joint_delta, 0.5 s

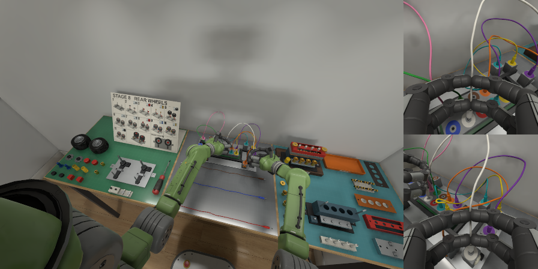R joints 13 -18 52 58 72 -66 42, 628 -150 952, 71 53 -47, 60 -80 0, 0, tips 18 -6 131, 18 6 132, -18 6 131, -18 -7 131. L joints -11 -11 50 53 42 -41 65, 670 2 955, 76 -46 -47, -52 -86 0, 0, tips 18 7 132, 18 -6 132, -18 -6 132, -18 7 132. Torso joints 787. Base. Camera 108 16 1631, 65 14 -75, 21 -98 0

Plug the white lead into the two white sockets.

R505508475487511512467500t500511492i500483488m500484489r500517489 L505508473492520519464500t500493495i500511493m500511493r500488493 T499 B500500500
